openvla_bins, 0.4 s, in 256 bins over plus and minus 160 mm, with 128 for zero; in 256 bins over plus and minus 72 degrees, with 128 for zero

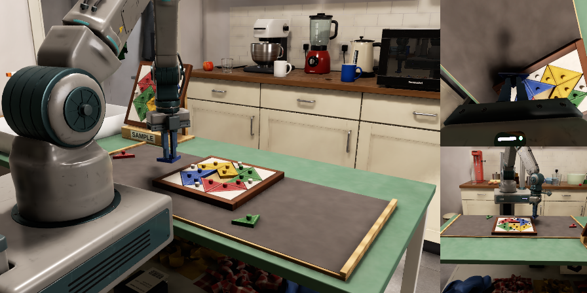R -141 18 1106, 1 96 29, 88 -14 45, 10. Base. Camera 423, 0 -96 -29

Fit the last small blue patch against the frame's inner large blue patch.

198 135 114 128 88 116 1 128 128 128
